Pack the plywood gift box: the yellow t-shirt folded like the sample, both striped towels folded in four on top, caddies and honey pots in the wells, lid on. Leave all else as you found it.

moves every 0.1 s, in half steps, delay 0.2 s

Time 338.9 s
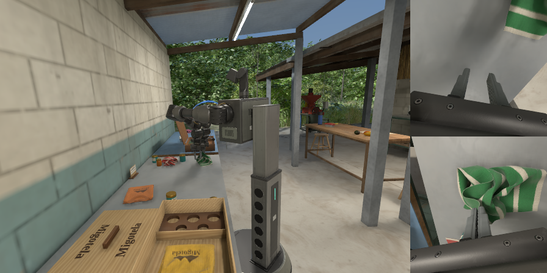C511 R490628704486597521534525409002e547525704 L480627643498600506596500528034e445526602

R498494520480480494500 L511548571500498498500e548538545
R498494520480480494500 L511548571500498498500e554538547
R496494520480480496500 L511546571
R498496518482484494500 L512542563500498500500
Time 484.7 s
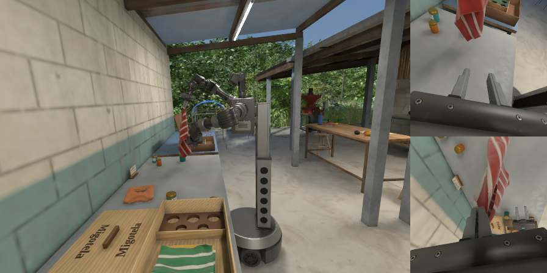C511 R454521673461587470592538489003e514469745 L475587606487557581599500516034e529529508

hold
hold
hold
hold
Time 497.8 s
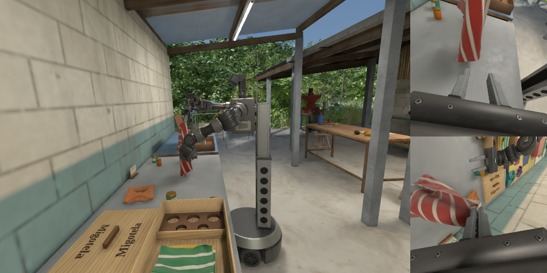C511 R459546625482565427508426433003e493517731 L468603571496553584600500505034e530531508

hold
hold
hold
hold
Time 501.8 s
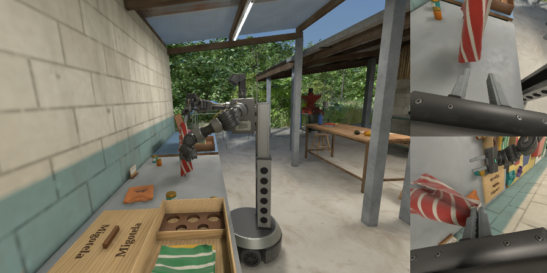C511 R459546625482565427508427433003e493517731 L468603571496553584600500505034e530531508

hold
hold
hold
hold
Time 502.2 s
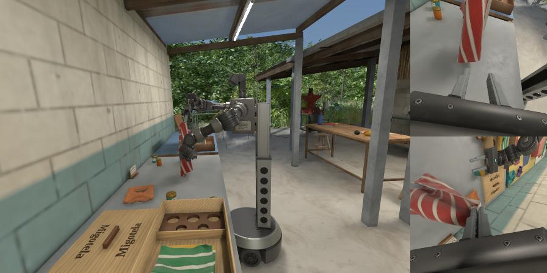C511 R459546625482565427508427433003e493517731 L468603571496553584600500505034e530531508

hold
hold
hold
hold
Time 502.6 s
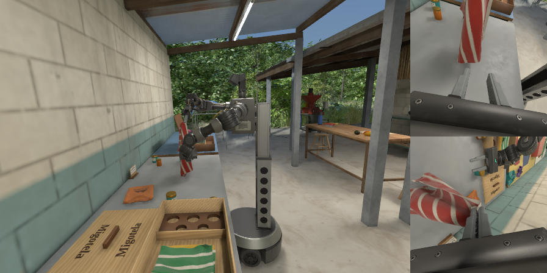C511 R459546625482565427508427433003e493517731 L468603571496553584600500505034e530531508

hold
hold
hold
hold
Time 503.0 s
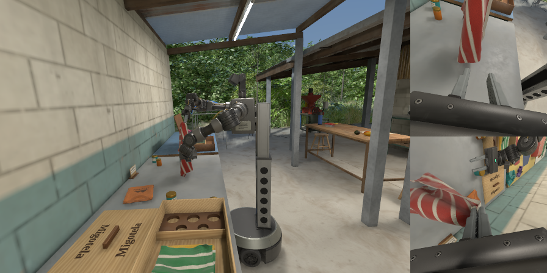C511 R459546625482565427508427433003e493517731 L468603571496553584600500505034e530531508

hold
hold
hold
R503504510504496504500e501486506 L501500506
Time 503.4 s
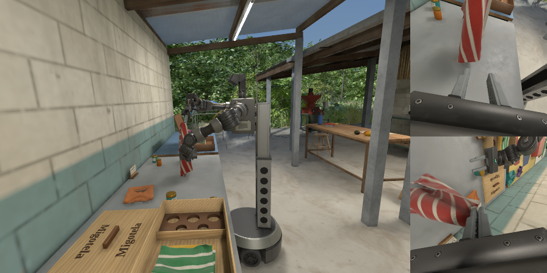C511 R459546625482565427508427433003e493517731 L468603571496553584600500505034e530531508

R506510523509490509500e502486516 L501502512496500500500
R509518537515484515500e504484524 L502504520492502501500
R512524547518480518500 L502506526490502501500
R511528555520478520500 L501506528490502501500
R513528555520476520500 L501506528488502499500
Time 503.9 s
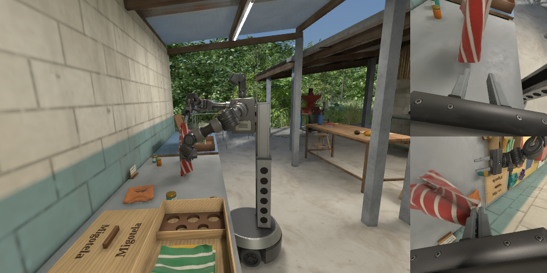C511 R460549629482569430518432429003e493515735 L468603574496556583600500505034e529531508

R511528553520476522500 L499506528488504499500
R511530551520476522500 L499506530488504499500
R511534551519480516500 L499508532488502499500
R513538551515482509500 L499508536486502501500
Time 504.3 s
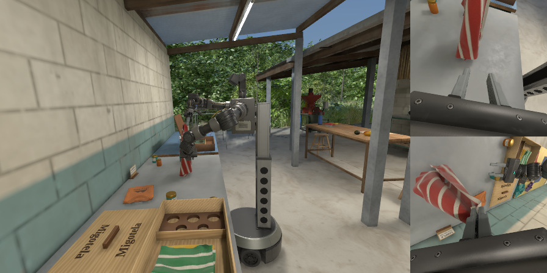C511 R462554640482575437538446425003e495513741 L468604579498562578600500503034e526531509

R513542551513484507500 L498508538486502501500
R513546551514486505500 L496508540486502501500
R513546549514486505500 L496510542486502499500e466496517
R513546549512486503500 L496510540486502501500e462492517
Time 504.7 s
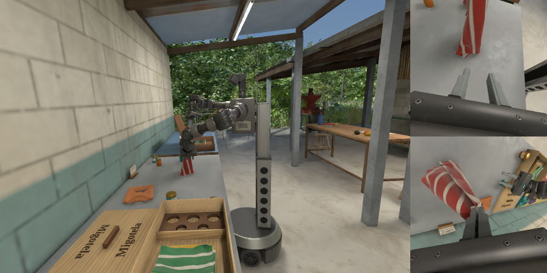C511 R464562650484580443551457425003e496515747 L468606586499569573600500501034e522531511

R514546547512486503500 L496510538484502500500e460498518
R513546549512488503500 L496510538484502500500e462500520
R513546549512486503500 L496508540486502501500
R513546549512486503500e509504531 L496508542486502501500
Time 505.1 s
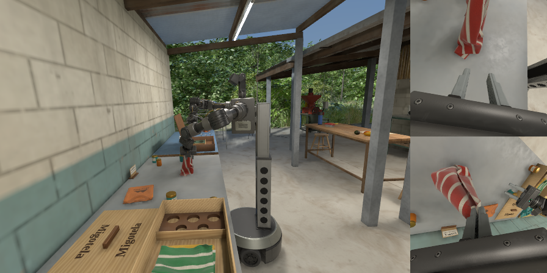C511 R467570658486584447557463427003e496517752 L467608592500575566600501500034e516531514

R513548549512488503500e509506531 L496508542486502499500
R512546547510490503500e509512531 L496508542486502499500
R512548545508492501500e509522531 L496508544486502501500
R514548546506492501500e511524529 L496510544486502501500
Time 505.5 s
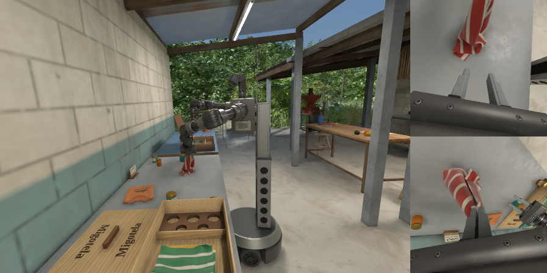C511 R469580669489588453565471430003e499519759 L466610601501582558600500499034e506530520

R514548546506494501500e511530531 L496508546486502501500
R512548545506494501500e511524531 L496508546486502501500
R512550545506494499500e509528527 L498508546486502501500
R512550545506494499500e511522527 L498510544486502501500
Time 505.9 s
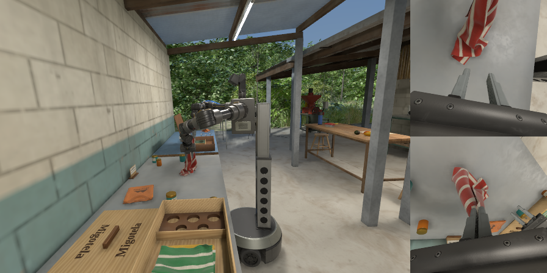C511 R472589677491590457568474432003e501525765 L465612610501587550600500497034e496530528

R512548545506494501500e513526527 L496508544486500501500
R512548545506494501500e515526528 L498510546486500501500
R514548546506494501500e512524523 L496506546488502501500
R514552546506494499500 L498510546488502501500
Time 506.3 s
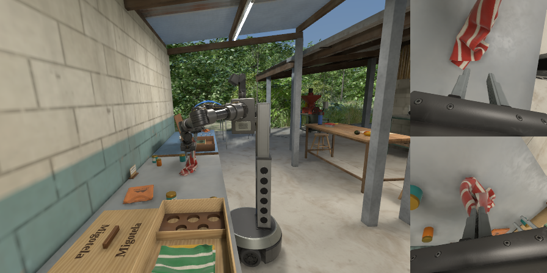C511 R474599686492591460571477434003e503529770 L464614618501591542600500496034e487529538

R512550543504496500500 L498510544488502501500
R510546543 L500506546488500501500
R510548541 L500508546488500501500
R510548541 L502508544488500501500
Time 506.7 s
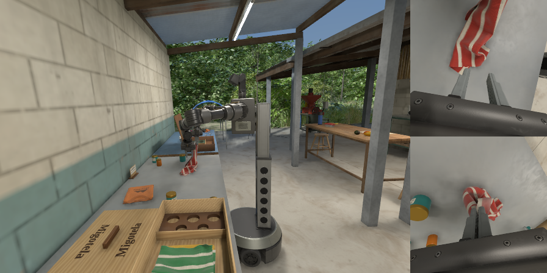C511 R476609694494593463573479435003e507535775 L464615627501594534600500495034e478530550

R511546537 L500508540490500501500
R507536531 L501506532492500499500
R504526520 L500504524494500499500
R505518515 L500502516
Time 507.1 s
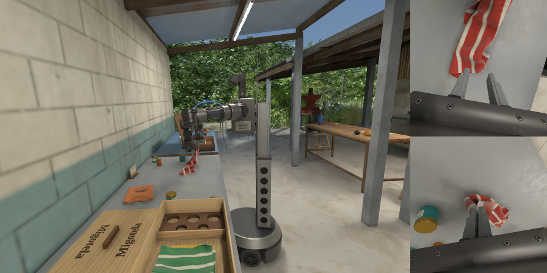C511 R478618702494593463573479435003e511540781 L464617636501596527600500495034e473530561

L501502508
hold
hold
hold
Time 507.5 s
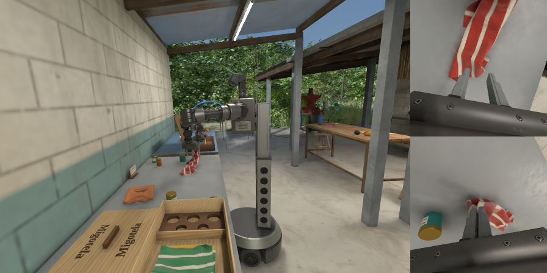C511 R479621705494593463573479435003e513542782 L464618639501597525600500495034e471530565

hold
R500500500
L498500504498500500497
L495506512496500502500
L488512521494500501500
L481520532494500501496
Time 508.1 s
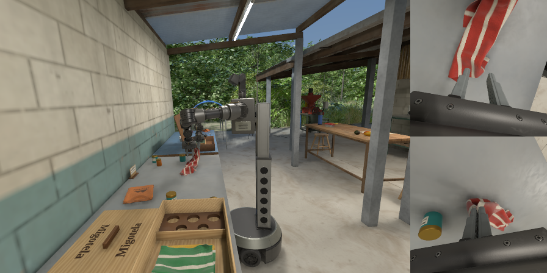C511 R479621705494593463573479435003e513542782 L464618639501597524600500495031e471530566

L476522538492498499492
L476524540490498501500
L476524540490498501496
L478524540490500501500
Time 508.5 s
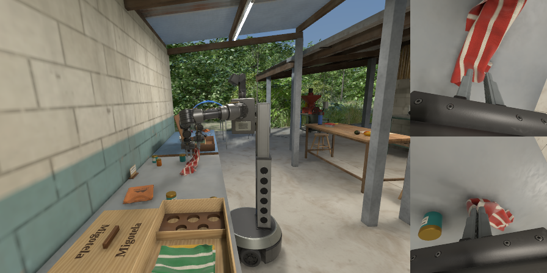C511 R479621705494593463573479435003e513542782 L460621645501598520600500496023e468532577

L476524540492500501495
L476524540492500501500
L476524538492498501496e495506570
L478526540490498501500
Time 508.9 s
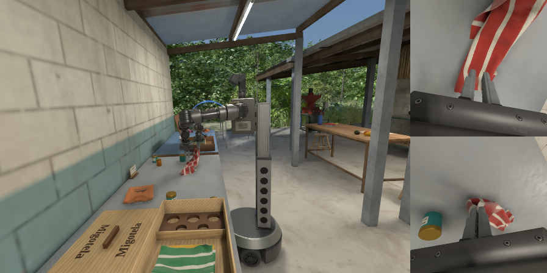C511 R479621705494593463573479435003e513542782 L456626652501599514600500496014e466533587

L480530538490498499500
L484536537492500499500
L487538533494500499500
L489538533494498497500
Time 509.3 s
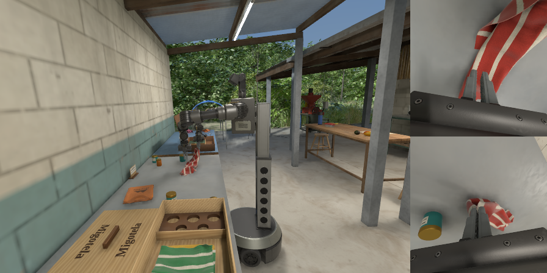C511 R479621705494593463573479435003e513542782 L452631659501600508600500497009e466535601

L489538533492498497491
L487538535492498497500
R500500502500498500500 L489542531494500499500
L492544521496500500500
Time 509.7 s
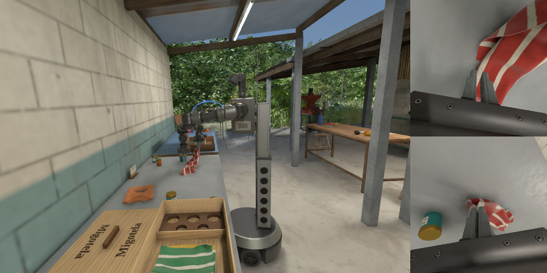C511 R479621705494593463573479435003e513542782 L449639667503600502600497498000e469542618

L499544510
L504538504
L508528499
L512516499
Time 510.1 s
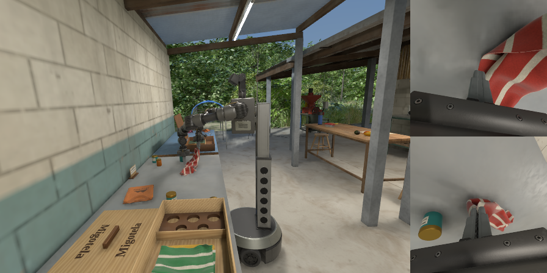C511 R479621705494593463574479436003e513542782 L448648671504600500600496498000e472548625

L512506499
hold
hold
L500500500
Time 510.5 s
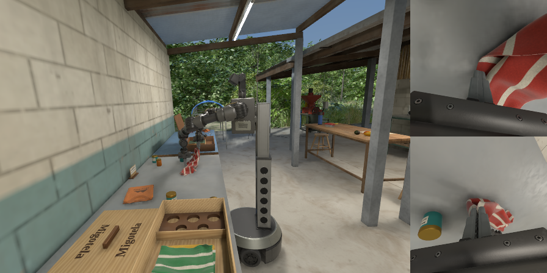C511 R479621705494593463574479436003e513542782 L450651671503600500600497498000e472550624

hold
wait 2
L500504500498500496500
L500508500499500492500
L500508500499500492500
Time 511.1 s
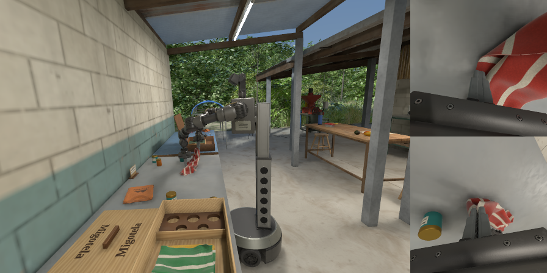C511 R479621705494593463574479436003e513542782 L450651671504600500600496498000e472550625

L502506500500500496500
L502504500
L502504498500500500510
L504504498500500500509
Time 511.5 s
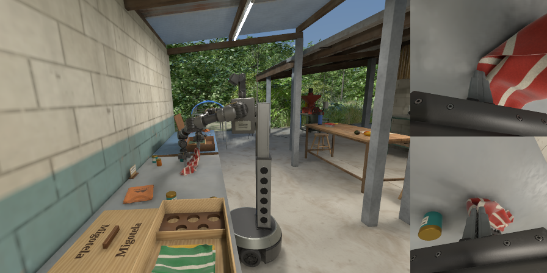C511 R479621705494593463574479436003e513542782 L450652671507600499600493498000e473551627

L506504499500500500512
L508504499500498502500
L510504499500500502514
L512504499
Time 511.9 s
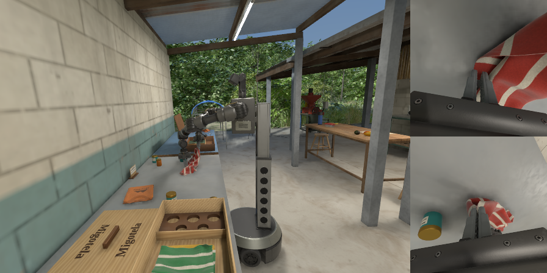C511 R479621705494593463574479436003e513542782 L451652671507600500600493498010e473551626

L510504499500500502507
L510502499
L508502499500500500507
L510504499500500500500
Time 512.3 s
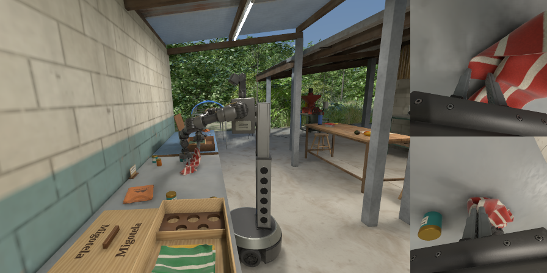C511 R479621705494593463574479436003e513542782 L453652671505600500600495498029e472551624

L510504499
L510502499
L506502499500500500500
hold
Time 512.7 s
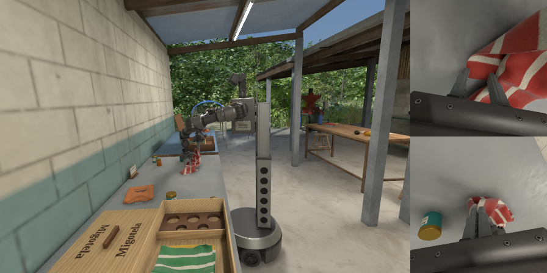C511 R479621705494593463574479436003e513542782 L454652671505600500600495498036e472551623

hold
hold
L502504500500500502500
L502504500499500506500
L502504500499500506500
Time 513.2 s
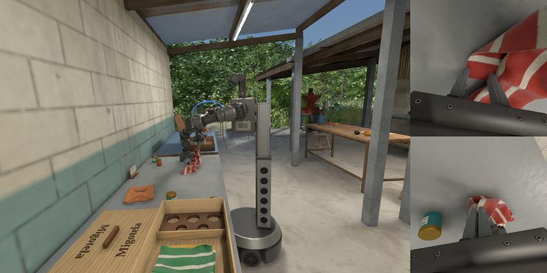C511 R479621705494593463574479436003e513542782 L454652671504600500600496498036e472551623

L500504500500500504500
L500504500500500502500
L500506500500500502494
hold
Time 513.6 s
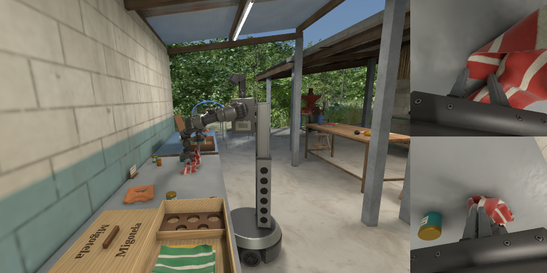C511 R479621705494593463574479436003e513542782 L454652671500600499600500498036e472551622

hold
L500504498
L500504498500500500493
hold
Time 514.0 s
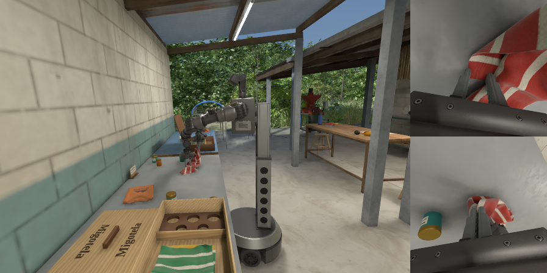C511 R479621705494593463574479436003e513542782 L455652671500600499600500498030e472551622

L500506500500500500494
hold
L500506500500500500494
hold
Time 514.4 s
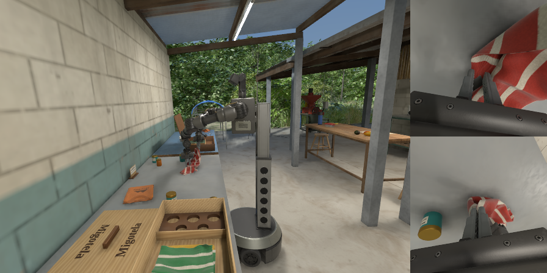C511 R479621705494593463574479436003e513542782 L455652671500600499600500498018e472551622

L500504498500500500495
hold
L498506498500500500495
hold
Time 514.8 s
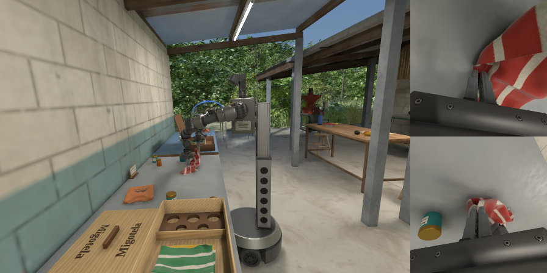C511 R479621705494593463574479436003e513542782 L455652671500600500600500498006e472551622

hold
hold
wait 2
L498504498
hold
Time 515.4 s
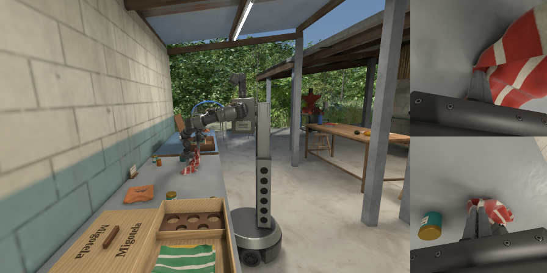C511 R479621705494593463574479436003e513542782 L455652671500600500600500498000e472551622

hold
L500500500
L500496500
L500494504500498496500
L499496508501498490500
L501500510501500490500
L501504506501500492500
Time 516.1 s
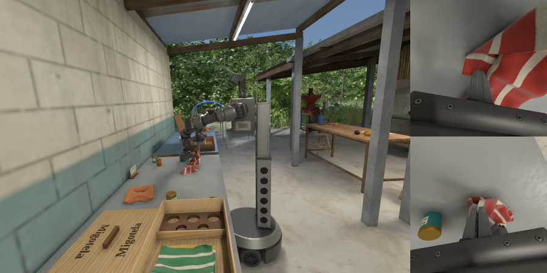C511 R479621705494593463574479436003e512542782 L454651671503600500600497499000e472551623

L502504504
hold
hold
hold
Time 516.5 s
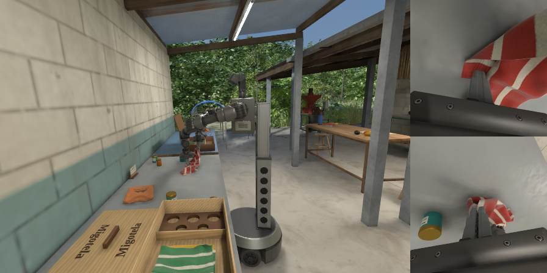C511 R479621705494593463574479436003e512542782 L455652672507600500600494499000e473551625

hold
L500502498
L500504498
L500506498
hold
L502506500498500500510
L506506499498500500509
L510506499500500500516
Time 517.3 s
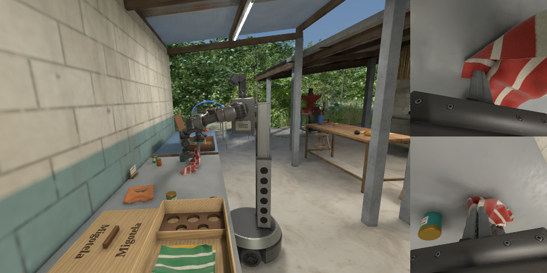C511 R479621705494593463574479436003e513542782 L455652672506600500600494499000e473552625

L510506499
L510506499500500502516
L510506499
L512506499500500502508
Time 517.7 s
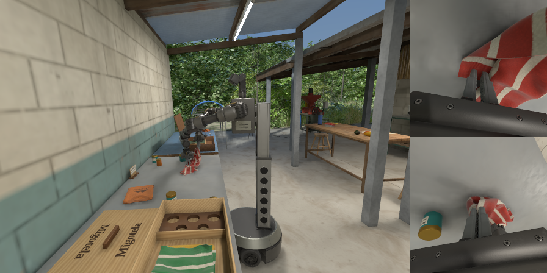C511 R479621705494593463574479436003e513542782 L456652672506600500600494499022e473552624

L514506499
L512506499500500500508
L512506499500500500500
L510506499500500502500
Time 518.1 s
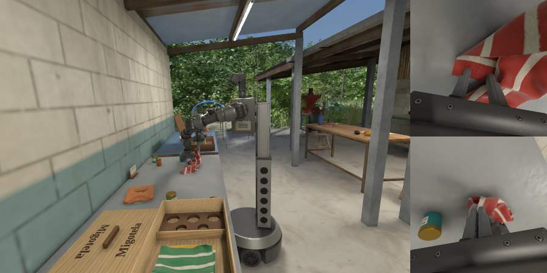C511 R479621705494593463574479436003e513542782 L458652672504600500600496499038e472552623

L508504499500502502500
L504502498500500504500
L502504498499500506500
L502506500
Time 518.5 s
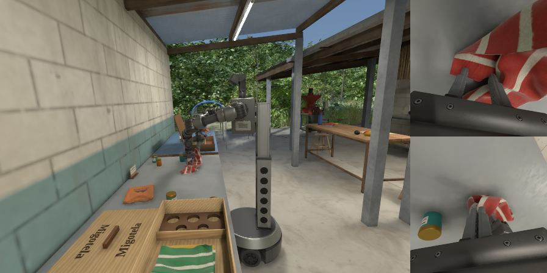C511 R479621705494593463574479436003e513542782 L460652672502600500600498499040e472552622

hold
hold
hold
hold
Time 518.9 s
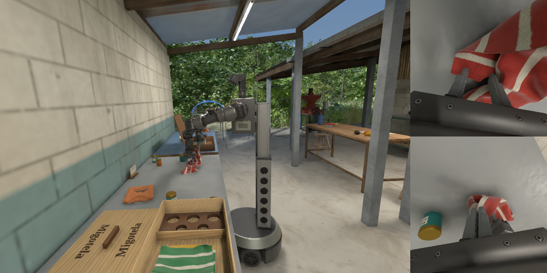C511 R479621705494593463574479436003e513542782 L460652672500600500600500499040e472552621

hold
L500502500500500500497
L498498500
L494494501
L485492505
L481494506
L477498506
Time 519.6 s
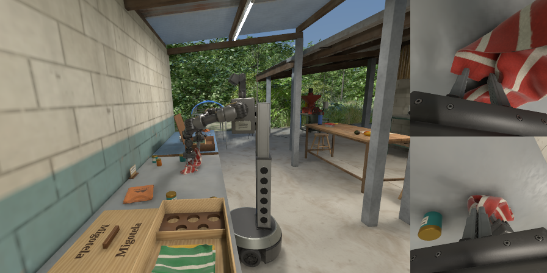C511 R479621705494593463574479436003e513542782 L459651672500600500600500499037e472551622

L481502506
L485504505
L492506503
hold
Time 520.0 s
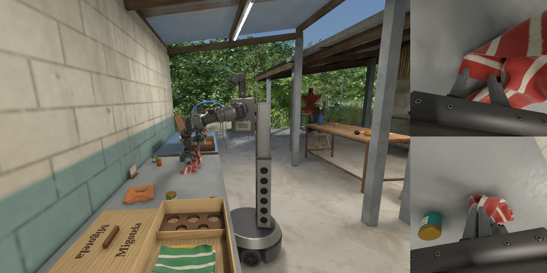C511 R479621705494593463574479436003e513542782 L455651674500600500600500499037e473551624

hold
L500502498
hold
hold
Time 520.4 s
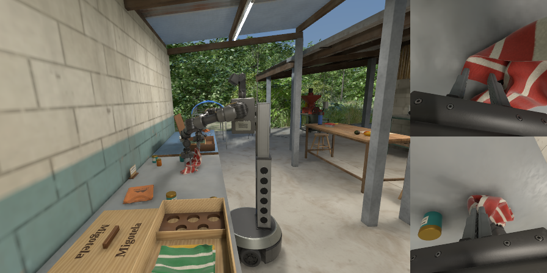C511 R479621705494593463574479436003e513542782 L454652674500600500600500499037e473551625

L500500500
hold
L500502500
L500502500500502500500
L500504500
hold
L500504500
L500500500
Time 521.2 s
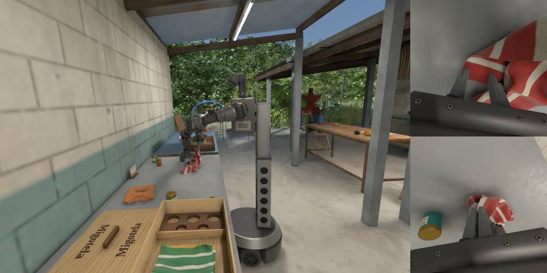C511 R479621705494593463574479436003e513542782 L454652674500600500600500498037e473552625

hold
hold
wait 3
L500502500
hold
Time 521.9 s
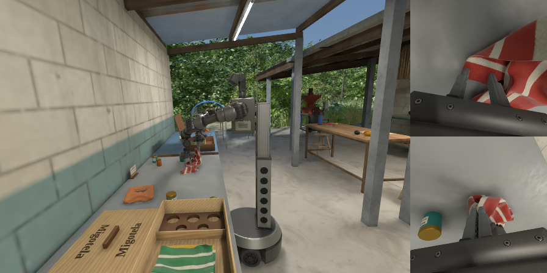C511 R479621705494593463574479436003e513542782 L454652674500600500600500498037e473552625

L500504500
hold
L500506500
hold
L500506500500500500493
hold
L500504500
hold
L498506500500500502494
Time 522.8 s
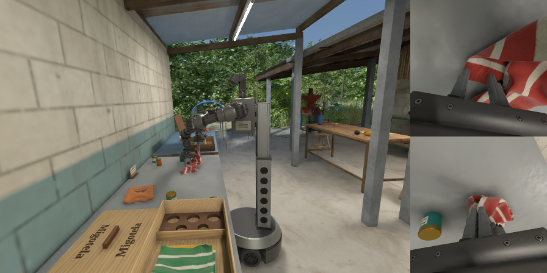C511 R479621705494593463574479436003e513542782 L454652674501600500600499498030e473552625

hold
hold
hold
L500506500500500500494
